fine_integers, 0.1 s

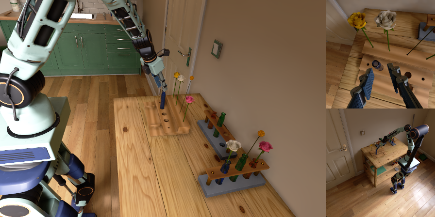R 527 271 1037, 40 22 -89, 48 -88 0, 36. Base. Camera 319 -539 1491, 22 78 -58, 97 -21 9
52706,27054,103737,-28576,-7254,-6944,3626,0,0,0

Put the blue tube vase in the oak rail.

52671,28258,102237,-28427,-7614,-6908,3626,1,-18,0
